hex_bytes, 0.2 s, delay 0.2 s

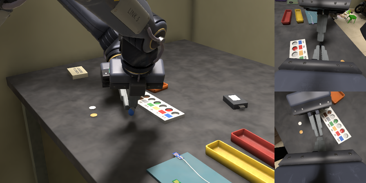R -19 336 721, -11 87 48, 99 7 10, 0. L -28 358 755, 19 50 -84, -98 -1 -22, 6. Camera 393, -1 40 92, 100 3 0

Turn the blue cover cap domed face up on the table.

8068017FD7F98087FEFFF8007FF8007F47FF803FFF
